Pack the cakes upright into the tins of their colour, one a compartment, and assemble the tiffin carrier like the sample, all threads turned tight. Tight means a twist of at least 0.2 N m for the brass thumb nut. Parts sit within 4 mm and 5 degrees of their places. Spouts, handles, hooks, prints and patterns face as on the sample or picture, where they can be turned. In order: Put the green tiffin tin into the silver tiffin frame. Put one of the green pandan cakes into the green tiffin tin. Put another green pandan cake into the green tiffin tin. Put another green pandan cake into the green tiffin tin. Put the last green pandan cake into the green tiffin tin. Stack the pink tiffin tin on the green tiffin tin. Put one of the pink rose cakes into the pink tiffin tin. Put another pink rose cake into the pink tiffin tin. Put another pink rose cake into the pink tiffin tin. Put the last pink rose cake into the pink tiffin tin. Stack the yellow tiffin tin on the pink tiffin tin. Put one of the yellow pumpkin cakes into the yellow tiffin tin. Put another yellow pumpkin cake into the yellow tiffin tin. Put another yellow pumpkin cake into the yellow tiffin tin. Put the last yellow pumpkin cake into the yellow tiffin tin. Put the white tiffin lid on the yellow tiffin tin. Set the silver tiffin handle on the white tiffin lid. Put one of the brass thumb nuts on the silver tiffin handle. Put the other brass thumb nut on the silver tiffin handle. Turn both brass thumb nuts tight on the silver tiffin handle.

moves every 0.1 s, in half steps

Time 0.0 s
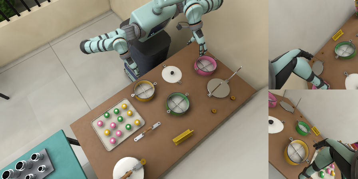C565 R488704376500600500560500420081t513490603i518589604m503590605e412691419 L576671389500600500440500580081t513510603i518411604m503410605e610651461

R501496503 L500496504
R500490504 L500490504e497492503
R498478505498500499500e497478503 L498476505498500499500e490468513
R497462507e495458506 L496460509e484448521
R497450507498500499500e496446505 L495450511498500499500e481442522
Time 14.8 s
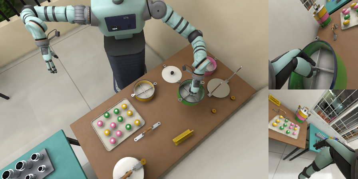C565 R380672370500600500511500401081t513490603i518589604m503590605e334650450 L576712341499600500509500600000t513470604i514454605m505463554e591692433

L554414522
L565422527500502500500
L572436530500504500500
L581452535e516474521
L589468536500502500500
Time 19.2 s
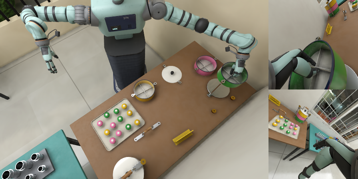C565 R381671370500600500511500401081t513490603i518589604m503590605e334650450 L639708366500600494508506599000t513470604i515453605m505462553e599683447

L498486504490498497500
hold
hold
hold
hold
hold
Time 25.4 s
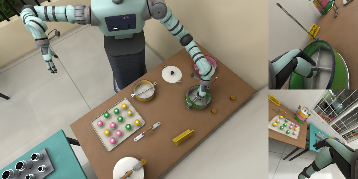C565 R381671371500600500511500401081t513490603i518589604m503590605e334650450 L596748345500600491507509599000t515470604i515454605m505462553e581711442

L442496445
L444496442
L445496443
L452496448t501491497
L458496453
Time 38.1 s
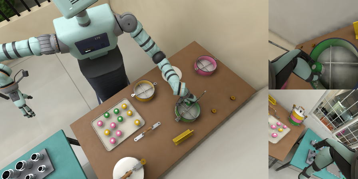C565 R364672309500600500537500407081t513490603i518589604m503590605e298650373 L578739334500600500400500507019t513483604i513439605m506463556e531711406

L497506503
L496516505
L497518503
L499514502t500497500i500503500
L499506502t500499500i500501500
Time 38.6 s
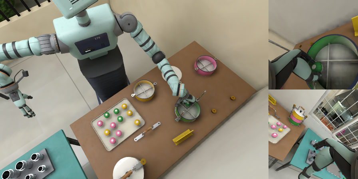C565 R364672309500600500537500407081t513490603i518589604m503590605e298650373 L577743335500600500400500507019t513483604i513439605m506463556e531712407

L499498502t500501500i500499500
Lt500501500i500499500
Lt500502500i500498500
Lt500503500i500498500
Lt500504500i500497500
Lt500503500
Li500497500m500500503
L500494503m500500504
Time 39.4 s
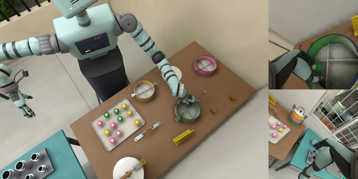C565 R364672309500600500537500407081t513490603i518589604m503590605e298650373 L577743335500600500400500508026t512488604i513434605m506464558e530712407

L499480502t500501500m500500505
L494460500500502500500i500499500e505490494
L480436499502508501500e504492493
L463422494500516500500t500502500i500498500m500500501e495498488
L440436490500524500500e485508490
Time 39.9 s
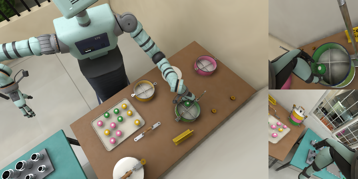C565 R364671309500600500537500407081t513490603i518589604m503590605e298650373 L571729333500600499401501517029t512489604i513432605m505464562e530711406

L422458485502532501500e481514494
L415482484502536501500e479518500
L412498482500536500500e479520506
L414504483500536500500e482518505
L413508485502536501500e483516504
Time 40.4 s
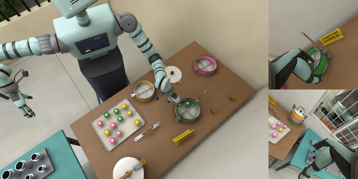C565 R364672309500600500537500407081t513490603i518589604m503590605e298650373 L547727328501600500413501549030t512490604i513431605m505464562e525716406

L413508485500538503500
L414508483499538502500
L414508483499536502500
L414508483500536503500
L414508483502536501500e490502494
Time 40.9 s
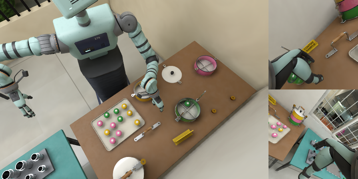C565 R364672309500600500537500407081t513490603i518589604m503590605e298650373 L523730323500600500435500576030t512490604i513431605m505464562e520719406

L414506483500536500500e492500491
L415508484499536502500e489502488
L415508484500536503500e488502487
L415506484500536503500e486498483
L415506484499536502500e486496480
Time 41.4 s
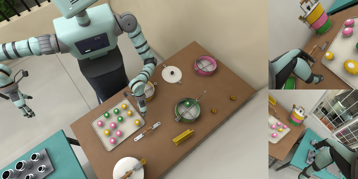C565 R364672309500600500537500407081t513490603i518589604m503590605e298650373 L498732318500600500465500594030t512490604i513431605m505464562e517719403

L415506484499536502500
L415506484500536500500
L415506484500536500500
L414508483500536503500
L417508483499536502500
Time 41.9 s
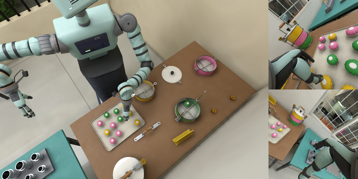C565 R364672309500600500537500407081t513490603i518589604m503590605e298650373 L474735313500600500500500600030t512490604i513431605m505464562e511718396

L424508487499534502500
L448514492499522502500
L474518496499512502500
L492512501
hold
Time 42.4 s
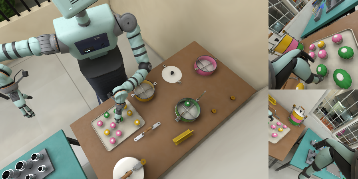C565 R364672309500600500537500407081t513490603i518589604m503590605e298650373 L464739311500600500515500599030t512490604i513431605m505464562e507717392

hold
L502498501t500499500i500501500
L502510501
L502522501
L502528501
L502526501t500497500i500503500
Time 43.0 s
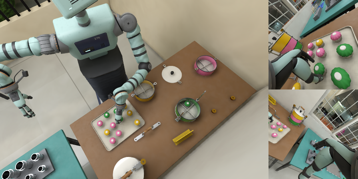C565 R364672309500600500537500407081t513490603i518589604m503590605e298650373 L464744310500600500515500599029t512489604i513432605m505464562e507718393

L500516503t500495500i500505500
L500504503i500505500
Lt500496500i500505500
Lt500500501i500505500
Lt500498500i500503500
Lt501495499i501504499m500500498
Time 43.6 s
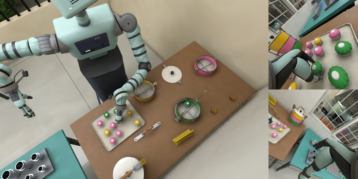C565 R364672309500600500537500407081t513490603i518589604m503590605e298650373 L464746310500600500515500599022t512486605i513438605m506464562e507719394

L502494501t501494499m500500497
L502480501t501493499i501505499
L502460504m500500497
L506432508
L518412513t500495500i500506500m500500498
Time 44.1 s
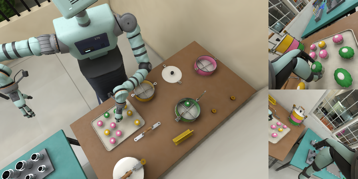C565 R364672308500600500537500407081t513490603i518589604m503590605e298650373 L465735311500600499515501599020t513484604i513438605m506464558e508717392

L545422531e534482501
L570446548501498498500
L585468558m500499499
L591482563502498501500
L593488560502498501500
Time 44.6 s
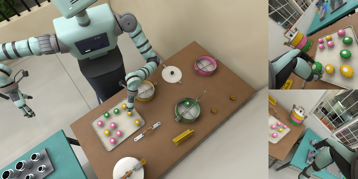C565 R364672309500600500537500407081t513490603i518589604m503590605e298650373 L485724325500600499513501599020t513484605i513439606m506463556e521716401

L596488555
L601488546501498498500
L604490535501496498500e545486558
L608490523e536484547
L608488510500498500500t500493499i501506499e532478533
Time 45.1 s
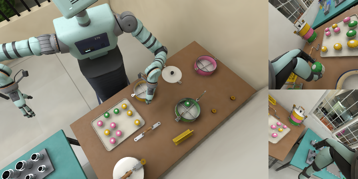C565 R364672309500600500537500407081t513490603i518589604m503590605e298650373 L514722334500600500511500599020t513483605i513440606m506463556e535712418

L609488497500496500500e527476518
L608490488e520478504
L607490484e517478493
L606490481500498497500
L605490480500496497500
